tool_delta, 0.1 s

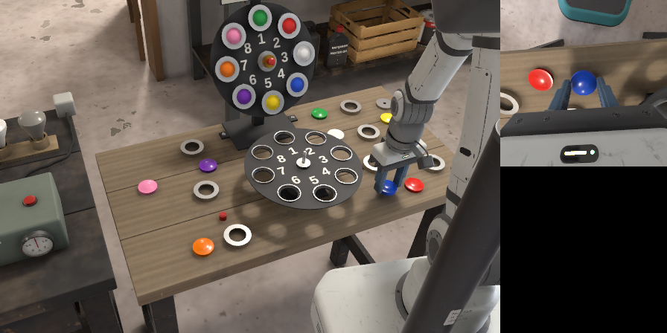R 339 811 818, 0 100 0, -92 0 -40, 43. Camera 847, 2 68 73, 100 -2 0

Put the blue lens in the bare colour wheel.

R497509456500500500496
